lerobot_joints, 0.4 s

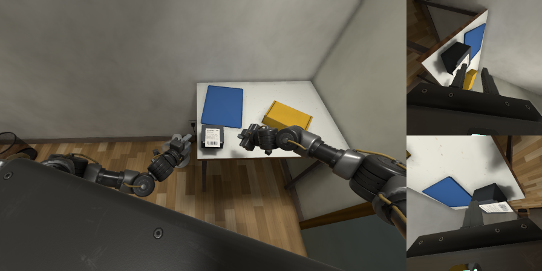R joints 57 18 -89 76 -28 -27 42, 609 -10 138, 45 45 -77, -89 25 -38, 0. L joints 20 40 -85 104 55 -33 -54, 501 218 156, 92 -15 -36, 36 -3 93, 34. Torso joints 921. Base. Head 18 56. Camera 117 23 825, 53 17 -83, 30 -95 0
{"right_j1.pos": 57.1, "right_j2.pos": 17.6, "right_j3.pos": -89.3, "right_j4.pos": 76.3, "right_j5.pos": -27.7, "right_j6.pos": -26.7, "right_j7.pos": 41.5, "right_grip.pos": 0, "left_j1.pos": 20.1, "left_j2.pos": 39.9, "left_j3.pos": -85.1, "left_j4.pos": 104.1, "left_j5.pos": 55.3, "left_j6.pos": -32.5, "left_j7.pos": -53.7, "left_grip.pos": 31, "t1.pos": 921.3, "forward.pos": 0.0, "left.pos": 0.0, "turn_left.pos": 0.0, "pan.pos": 17.7, "tilt.pos": 56.0}

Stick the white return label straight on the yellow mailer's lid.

{"right_j1.pos": 57.0, "right_j2.pos": 17.6, "right_j3.pos": -89.3, "right_j4.pos": 76.2, "right_j5.pos": -27.6, "right_j6.pos": -26.7, "right_j7.pos": 41.5, "right_grip.pos": 0, "left_j1.pos": 17.3, "left_j2.pos": 22.5, "left_j3.pos": -84.8, "left_j4.pos": 88.2, "left_j5.pos": 64.8, "left_j6.pos": -26.7, "left_j7.pos": -56.6, "left_grip.pos": 31, "t1.pos": 921.8, "forward.pos": 0.0, "left.pos": 0.0, "turn_left.pos": 0.0, "pan.pos": 17.5, "tilt.pos": 56.0}
